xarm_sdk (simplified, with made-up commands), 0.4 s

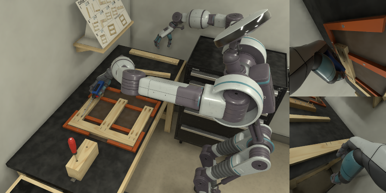R 668 -701 66, 0 1 -100, 79 61 0, 69, tips 21 13 153, 30 103 155, 5 103 155. L 873 45 71, 1 96 -28, -87 15 47, 34, tips 28 -31 153, 28 -88 155, 6 -84 153. Base. Camera 148 1097 1154, 26 -70 -66, -93 -37 3
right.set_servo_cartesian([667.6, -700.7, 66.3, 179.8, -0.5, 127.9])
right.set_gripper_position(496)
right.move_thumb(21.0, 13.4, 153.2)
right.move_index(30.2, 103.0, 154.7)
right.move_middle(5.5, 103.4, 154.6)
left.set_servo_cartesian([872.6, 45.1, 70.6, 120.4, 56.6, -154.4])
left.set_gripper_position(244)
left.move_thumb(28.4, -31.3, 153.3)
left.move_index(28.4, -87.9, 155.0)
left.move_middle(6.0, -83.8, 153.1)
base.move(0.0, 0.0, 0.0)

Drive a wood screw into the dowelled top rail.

right.set_servo_cartesian([668.2, -698.2, 68.1, 179.9, -0.4, 127.9])
right.set_gripper_position(494)
right.move_thumb(21.0, 13.0, 153.2)
right.move_middle(5.5, 103.2, 154.6)
left.set_servo_cartesian([873.9, 60.9, 66.8, 120.4, 56.3, -154.0])
left.set_gripper_position(135)
left.move_thumb(27.0, -66.3, 141.4)
left.move_index(29.4, -63.2, 147.8)
left.move_middle(6.6, -71.1, 148.4)
base.move(0.1, 0.3, 0.0)
